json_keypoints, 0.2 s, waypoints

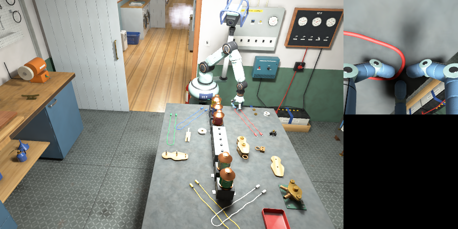R 367 249 -1, 0 0 -100, -100 6 0, 20, tips 0 -18 132, 16 9 132, -16 9 132. Base. Camera 2166 -510 1196, -82 6 -57, 6 100 1
{"arm": {"points": [366.8, 248.4, 119.5, 386.9, 247.7, -0.5, 346.6, 250.3, -0.5], "thumb": [0.0, -18.3, 132.3], "index": [15.8, 8.9, 132.4], "middle": [-16.0, 8.8, 132.5]}, "base": [0.0, 0.0, 0.000]}

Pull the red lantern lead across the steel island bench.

{"arm": {"points": [366.7, 248.6, 118.8, 386.4, 247.9, -1.2, 346.9, 250.5, -1.2], "thumb": [0.0, -15.9, 132.5], "index": [14.1, 7.9, 132.7], "middle": [-14.2, 7.9, 132.7]}, "base": [-0.1, -0.2, 0.000]}
